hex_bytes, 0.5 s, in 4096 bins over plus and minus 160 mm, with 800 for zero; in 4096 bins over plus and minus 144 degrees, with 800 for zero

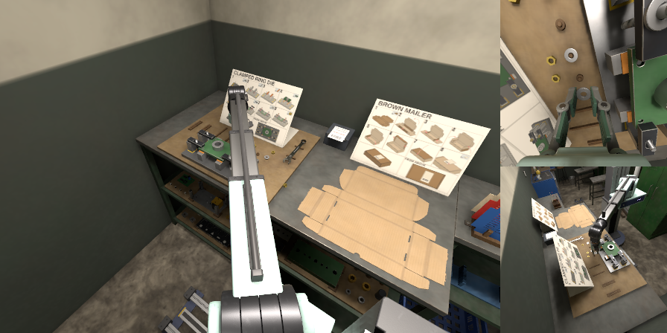R -58 708 946, 0 100 0, -76 0 -64, 23. Base. Camera 792, 0 70 72, 100 0 0

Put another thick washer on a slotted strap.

4F0BE0608800800800DC5800800800
